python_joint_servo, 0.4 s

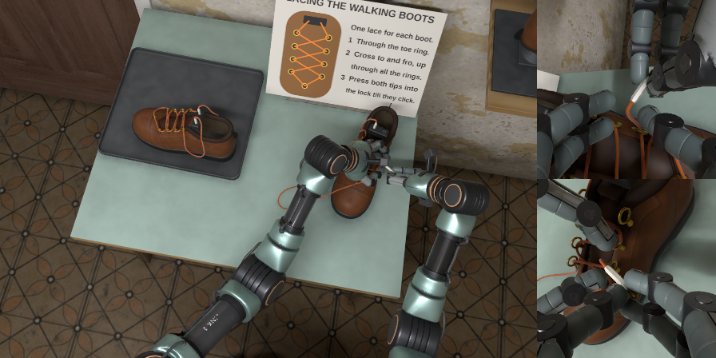R joints 61 -5 66 31 -100 78, 712 -62 895, 32 57 -76, 55 -76 -34, 0, tips 0 -7 146, 12 7 148, -12 2 146. L joints 59 -17 68 14 -91 24, 724 -21 902, 46 -50 -73, -89 -23 -40, 17, tips 0 17 145, 12 -17 147, -12 -17 147. Torso joints 490. Base. Camera 133 41 2144, 34 13 -93, 38 -93 1
right.servo_j([1.065, -0.090, 1.146, 0.542, -1.749, 1.359])
right.gripper.move(0.000)
right.move_thumb(0.000, -0.007, 0.146)
right.move_index(0.012, 0.007, 0.148)
right.move_middle(-0.012, 0.002, 0.146)
left.servo_j([1.027, -0.304, 1.186, 0.253, -1.593, 0.415])
left.gripper.move(0.017)
left.move_thumb(0.000, 0.017, 0.145)
left.move_index(0.012, -0.017, 0.147)
left.move_middle(-0.012, -0.017, 0.147)
torso.move(0.490)
base.move(0.000, 0.000, 0.000)

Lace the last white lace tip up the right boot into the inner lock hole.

right.move_thumb(0.000, 0.002, 0.142)
right.move_index(0.012, -0.002, 0.144)
right.move_middle(-0.012, -0.001, 0.144)
left.gripper.move(0.012)
left.move_thumb(0.000, 0.013, 0.146)
left.move_index(0.012, -0.013, 0.147)
left.move_middle(-0.012, -0.013, 0.147)
